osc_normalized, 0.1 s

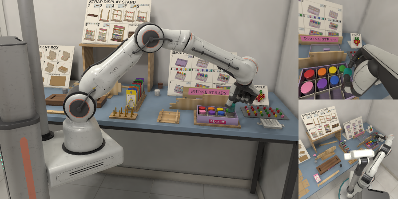R 767 -157 82, -1 36 -93, 98 19 6, 13, tips 24 41 155, 25 90 157, 9 62 95, -14 59 85, -31 57 77. Base. Camera -269 -929 543, 54 77 -34, 82 -57 1

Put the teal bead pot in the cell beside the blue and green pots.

[-0.002, 0.000, -0.016, 0.007, 0.007, 0.021, 1.00, 0.000, 0.000, 0.000, 0.000, 0.000, 0.000, 0.000, 0.000, 0.000, 0.000, 0.000, 0.000, 0.000, 0.000, 0.000, 0.000, 0.000, 0.000]
